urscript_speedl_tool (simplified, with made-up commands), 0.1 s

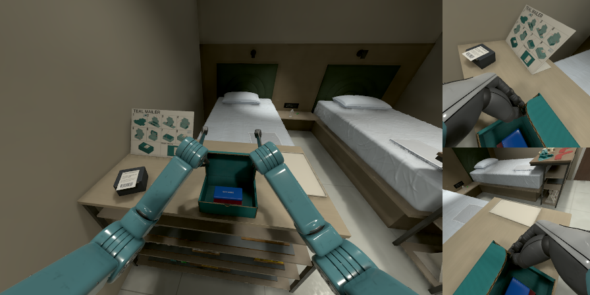R 147 397 453, -35 67 66, 92 38 10, 0, tips 16 36 125, 21 50 126, 5 53 125. L -72 398 481, 50 67 55, 87 -38 -33, 0, tips 16 -34 125, 21 -48 125, 4 -50 124. Base. Head 4 34. Camera 591, 0 56 83, 100 0 0

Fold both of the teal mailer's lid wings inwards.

right: speedl(in_tool([-0.071, 0.001, -0.021, 0.02, 0.64, -0.27]), a=5)
right: rq_move(255)
right: set_thumb([0.000, 0.000, 0.000])
right: set_index([-0.004, 0.011, 0.008])
right: set_middle([0.000, 0.000, 0.000])
left: speedl(in_tool([-0.073, 0.006, -0.018, -0.06, 0.65, 0.30]), a=5)
left: rq_move(255)
left: set_thumb([0.000, 0.000, 0.000])
left: set_index([0.000, 0.000, 0.000])
left: set_middle([0.000, 0.000, 0.000])
set_base([0.000, 0.000, 0.00])
set_head([0.00, 0.00])
